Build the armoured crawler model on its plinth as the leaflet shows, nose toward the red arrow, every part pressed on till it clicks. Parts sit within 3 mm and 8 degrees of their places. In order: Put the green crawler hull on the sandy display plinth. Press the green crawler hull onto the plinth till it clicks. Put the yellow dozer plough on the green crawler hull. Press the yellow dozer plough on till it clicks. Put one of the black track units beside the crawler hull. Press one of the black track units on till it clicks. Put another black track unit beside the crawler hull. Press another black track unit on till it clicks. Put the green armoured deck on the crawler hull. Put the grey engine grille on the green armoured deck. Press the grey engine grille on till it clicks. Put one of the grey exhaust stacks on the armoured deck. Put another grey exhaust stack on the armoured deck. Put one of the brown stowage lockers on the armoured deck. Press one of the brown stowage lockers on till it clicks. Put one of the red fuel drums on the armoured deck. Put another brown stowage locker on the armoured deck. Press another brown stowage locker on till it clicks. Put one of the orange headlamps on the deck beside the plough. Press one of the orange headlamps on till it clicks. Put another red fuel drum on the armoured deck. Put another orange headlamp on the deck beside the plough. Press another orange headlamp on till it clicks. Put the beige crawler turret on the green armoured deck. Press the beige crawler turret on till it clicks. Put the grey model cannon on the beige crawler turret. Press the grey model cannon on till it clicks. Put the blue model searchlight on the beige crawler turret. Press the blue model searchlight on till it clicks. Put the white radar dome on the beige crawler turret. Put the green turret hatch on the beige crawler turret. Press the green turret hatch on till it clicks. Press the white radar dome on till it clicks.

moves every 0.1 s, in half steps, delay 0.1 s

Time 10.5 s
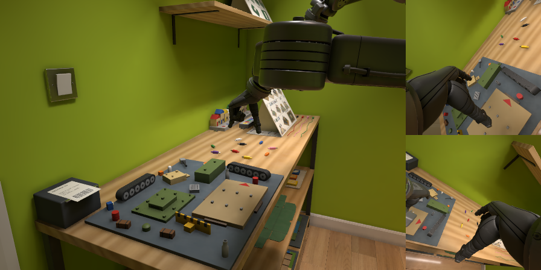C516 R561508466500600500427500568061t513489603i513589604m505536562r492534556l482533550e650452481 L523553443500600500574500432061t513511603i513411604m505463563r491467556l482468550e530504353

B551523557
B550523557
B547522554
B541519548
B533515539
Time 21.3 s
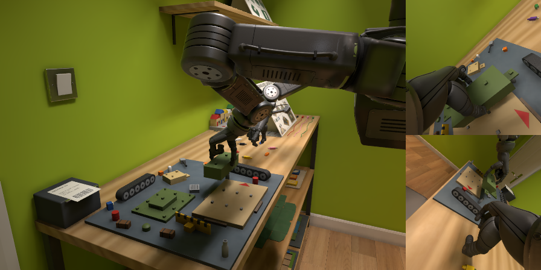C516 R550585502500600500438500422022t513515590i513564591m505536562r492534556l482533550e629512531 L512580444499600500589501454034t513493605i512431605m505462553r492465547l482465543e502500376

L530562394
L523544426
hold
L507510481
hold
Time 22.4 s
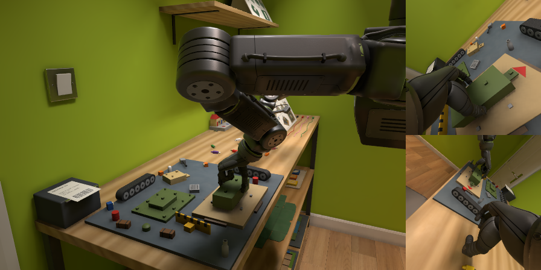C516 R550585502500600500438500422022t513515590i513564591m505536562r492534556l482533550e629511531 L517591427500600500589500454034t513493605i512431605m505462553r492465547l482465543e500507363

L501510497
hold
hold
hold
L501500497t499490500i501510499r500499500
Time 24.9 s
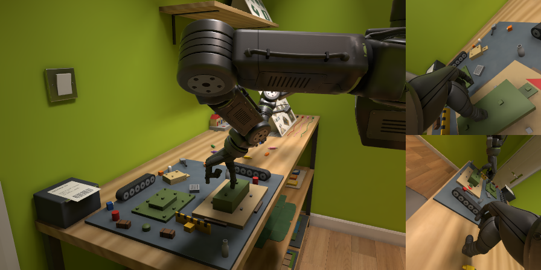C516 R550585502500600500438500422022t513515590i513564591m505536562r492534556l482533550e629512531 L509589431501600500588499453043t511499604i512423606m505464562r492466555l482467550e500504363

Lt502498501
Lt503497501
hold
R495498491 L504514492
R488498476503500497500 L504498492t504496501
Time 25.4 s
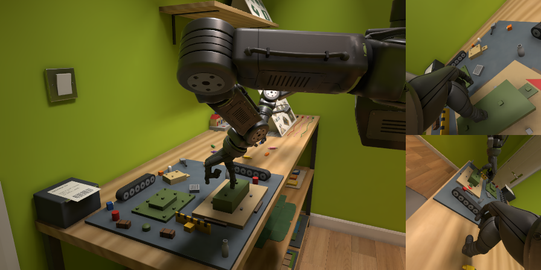C516 R550585502500600500438500422022t513515590i513564591m505536562r492534556l482533550e629512531 L509589431503600499588497453044t511500604i512423606m505464562r492466555l482467550e500504363

R474500451508500493500 L498486486
R460502418513500489500 L490476476502502506500
R448512393519500486500e377476488 L475470453504504505500e504486432
R441528378521500485500e346478477 L460468425503508503500t499501500e512504379
R445538385519500486500e347486466 L445478398503510501500t498502500e527530332
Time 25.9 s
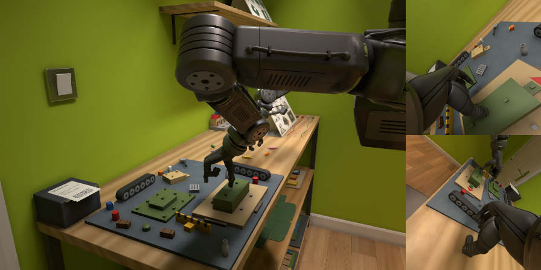C516 R544586492505600506438508422022t513515590i513564591m505536562r492534556l482533550e618510531 L507587428501600499588499453040t515496605i512423606m505464562r492466555l482467550e501502358

R456538407515500489500 L434490382500512500500e545546314
R472528437 L432508377500514500500e562552321
R488516468506500498500e457504484 L433526379501514502500e571550346
L442538395501512502500e565540385
L455538418499508503500
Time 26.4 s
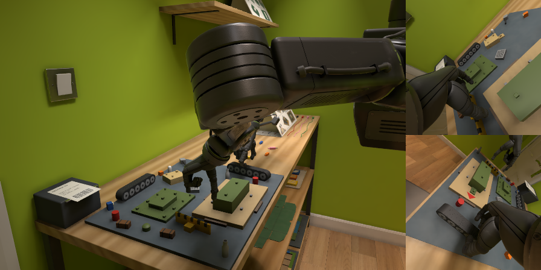C516 R536592475513598516439521423022t513515590i513564591m505536562r492534556l482533550e595508525 L494586406501600500584499445042t513498605i512423606m505464562r492466555l482467550e509510324

L471530446
L485518471
L495508489500502500500
hold
hold
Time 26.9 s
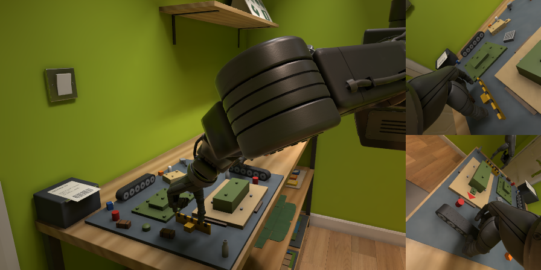C516 R536593475513598516439521423022t513515590i513564591m505536562r492534556l482533550e595509525 L488591395500600500582500442042t513498605i512423606m505464562r492466555l482467550e516513314

hold
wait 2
R503500501 L503498503
hold
R505502503
hold
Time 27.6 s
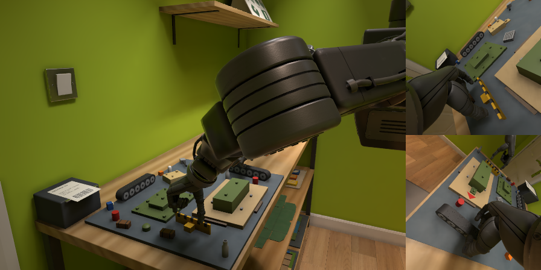C516 R536593475513598516439521423022t513515590i513564591m505536562r492534556l482533550e595509525 L488591395500600500581500442042t513498605i512423606m505464562r492466555l482467550e516513314

hold
R502498499
L503500501
Lt500499500i501502500
L504510501500498500500t500494500i501507500
R502500499 L506522500t500490500i500511500
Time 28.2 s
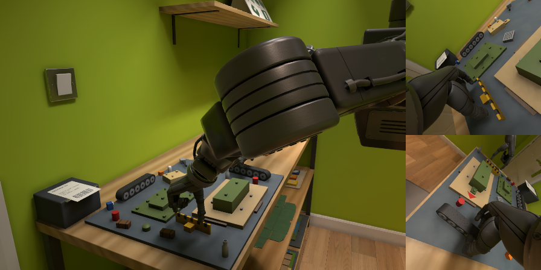C516 R536593475513598516439521423022t513515590i513564591m505536562r492534556l482533550e595509525 L488591396500600500581500442041t513497605i513424606m505464562r492466555l482467550e516513315

L504536501t500491500i500511500
L504540501t500492500i500506500
L503536501t500493500i500505500
L502528499t500499499i500505499
Li500502500
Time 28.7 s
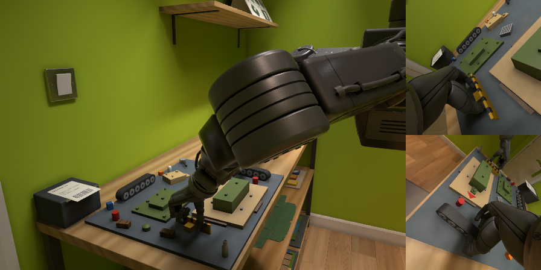C516 R536593475513598516439521423022t513515590i513564591m505536562r492534556l482533550e595509525 L488598396500600500582500442022t513485605i513437606m505464562r492466555l482467550e514516317

Lt500501500
Lt500495500i500504500
Lt500498500i499500500
Lt500497500i500502500
Lt499500500i500498500
Lt500496500i500505500
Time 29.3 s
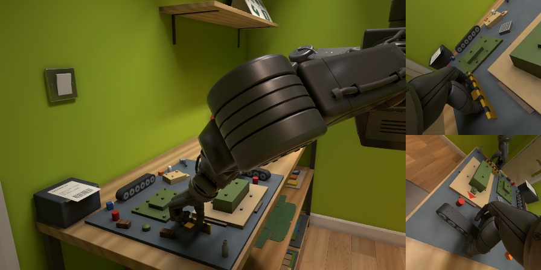C516 R536593475513598516439521423022t513515590i513564591m505536562r492534556l482533550e595509525 L488600396500600500582500442019t513483604i513440605m505464562r492466555l482467550e514517317

Lt500495500
Li500506500
Lt500496500i500506500
Lt500496500i501506500
Lt500496500i501506500
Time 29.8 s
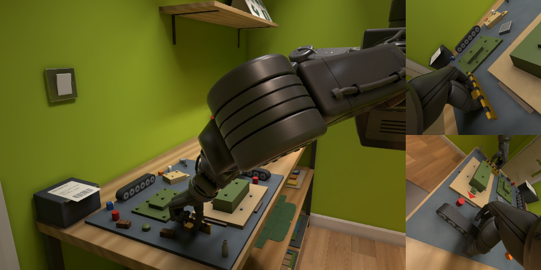C516 R536593475513598516439521423022t513515590i513564591m505536562r492534556l482533550e595509525 L488600396500600500582500442010t513478604i513446606m505464562r492466555l482467550e514517317

Lt500498499i500504499
Lt501492498i501509497m500500499r500500499l500500499
Lt501486496i502513495m500500497r500500497l500500498
Lt501484495i502514494l501500498
L503494501t501483495i502514495m500500497l501500498
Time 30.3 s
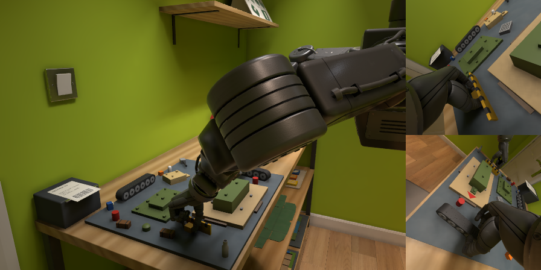C516 R536593475513598516439521423022t513515590i513564591m505536562r492534556l482533550e595509525 L488600396500600500582500443008t513477604i513449605m506464560r492466553l482467549e514517317

L505484503m500500497r500500498l501500498
L516466518500498500500r500500498l500500498
L533444540500496500500t502485496i503515495m500500497r500500498l500500498e484484524
L556428573500494500500e467478548
L577422599500492500500m500500497r500500498l500500498e450478583
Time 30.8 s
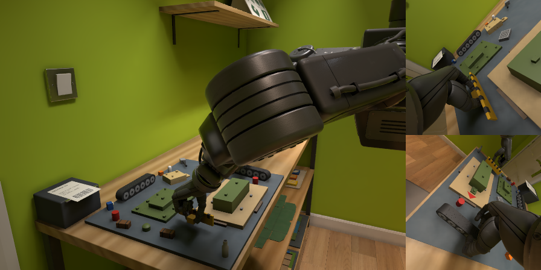C516 R536593475513598516439521423022t513515590i513564591m505536562r492534556l482533550e595509525 L491594399500600500583500444007t513476604i513449606m506463556r492466550l482467546e514516318

L594432619500492500500e440486622
L601450628500490500500e438496651
L604470631500490500500m500499499r499499499l500499499e446494682
L606486630500490500500e460478705
L603498627500492500500e483456719
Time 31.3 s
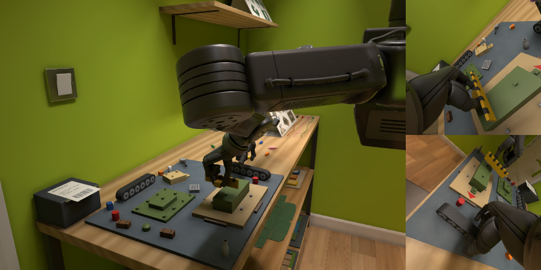C516 R536593475513598516439521423022t513515590i513564591m505536562r492534556l482533550e595509525 L509583423500600500586500449008t513476604i514449606m506463553r492466548l482466544e503513341

L596508619500492500500t503485495m500499499r500499499l500499499e507446716
L579522599500494500500e525450687
L557540568500494500500e533468647
L535550537e529488598
L516546516e520504559
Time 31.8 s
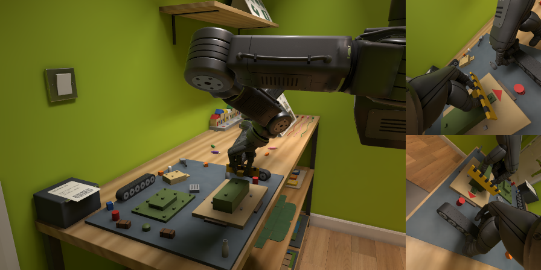C516 R536593475513598516439521423022t513515590i513564591m505536562r492534556l482533550e595509525 L525587444500600499589500454008t514476604i514448606m506462552r492465547l482465543e503505382

L506532505
L501518497
hold
hold
hold
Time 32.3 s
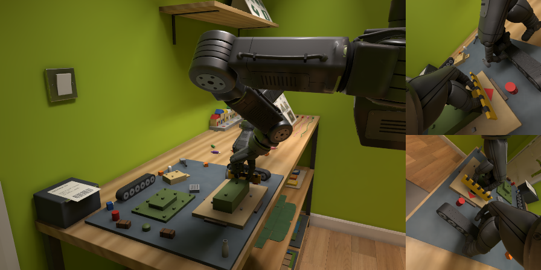C516 R536593475513598516439521423022t513515590i513564591m505536562r492534556l482533550e595509525 L527593446500600500589500454008t514476604i514448606m506462552r492465547l482465543e506506389

hold
hold
hold
L501498496
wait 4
L501500497505496503500
L501502497508494504500
L501504496
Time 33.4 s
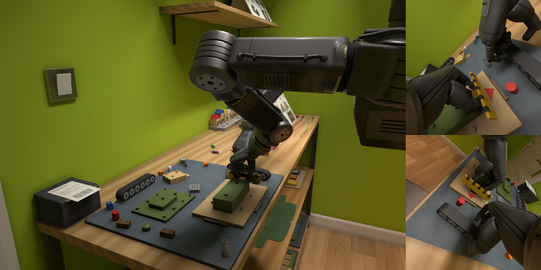C516 R536593475513598516439521423022t513515590i513564591m505536562r492534556l482533550e595509525 L526593445500600501589501455008t514476604i514448606m506462552r492465547l482465543e505506389

L501508496
L501510497
L501512497501500502500
Lt503486496i501516494r500499499
hold
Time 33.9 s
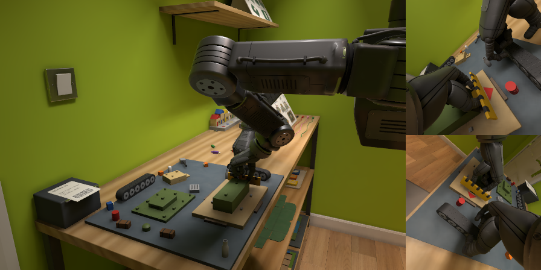C516 R536593475513598516439521423022t513515590i513564591m505536562r492534556l482533550e595509525 L526595445498600503590503457008t514476604i514448606m506462552r492465547l482465543e505508389

hold
hold
L501502497500506500500t500492498i501508498
L501502497500514500500t500499500i500499500
L501502497500514500500t500501500
Lt500502500i500499500
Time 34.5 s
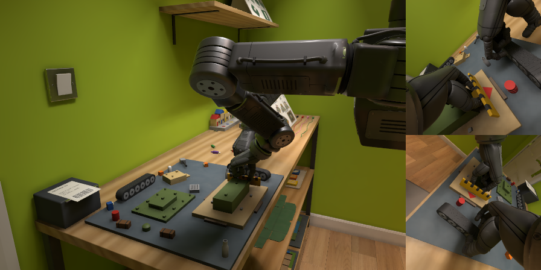C516 R536593475513598516439521423022t513515590i513564591m505536562r492534556l482533550e595509525 L526595445498600503589503454009t515477604i513448606m506462552r492464547l482465543e505509389

Lt500502500i500498500
L501498497t500503500i500497500
L501490497t499505500i500493500m500501504r500501503l500501503
L499478498t498503500i500495500m500500504
L498466501500498500500t498501500m500502506r500502506l500501505e501472497
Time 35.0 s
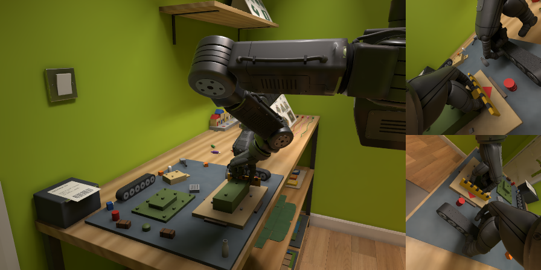C516 R536593475513598516439521423022t513515590i513564591m505536562r492534556l482533550e595509525 L526595445498600503587503451015t515480605i513444606m506462553r492464547l482465543e505508388

L493460504497496499500m500501506r500501504e501466496
L484466509497490497500t499499500m500501505r500500502e501470497
L477482513494488495500r500500502l500500501e503480503
L478500511495488497500m500500502r500501502l500500501e502496506
L485512507r500501502
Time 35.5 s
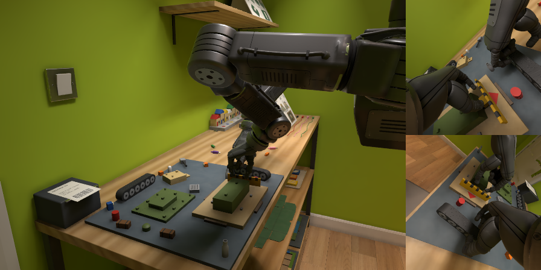C516 R536593475513598516439521423022t513515590i513564591m505536562r492534556l482533550e595509525 L524589446499600501589501454017t513481605i513440606m506464561r492466553l481466548e505503387

L494522502r500500502l501501502
L498526501
L501526497
L501524497
L501524496
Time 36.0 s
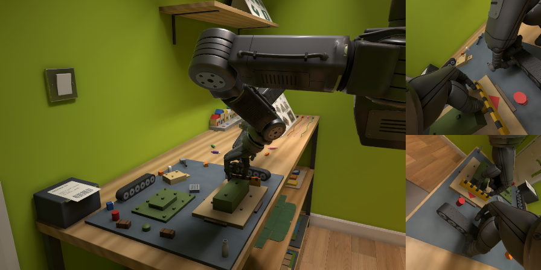C516 R536593475513598516439521423022t513515590i513564591m505536562r492534556l482533550e595509525 L522592448500600500590500457016t512481604i513440606m506464562r492466556l482467550e505505389

hold
L497522497
hold
Lt501502502
Lt501502502
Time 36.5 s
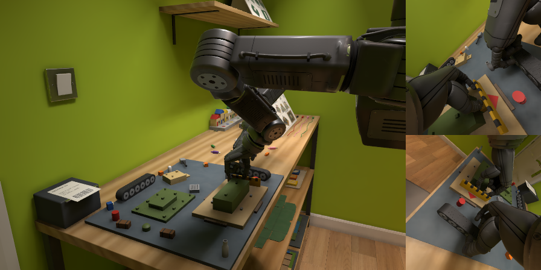C516 R536593475513598516439521423022t513515590i513564591m505536562r492534556l482533550e595509525 L523593448501600500590499457015t512480603i513440606m506464562r492466556l482467550e505506388

L499512496
L499498496t502503502
L497486497
L495478497e502480499
L480466498501500502500
L455456497499500498500t499499499
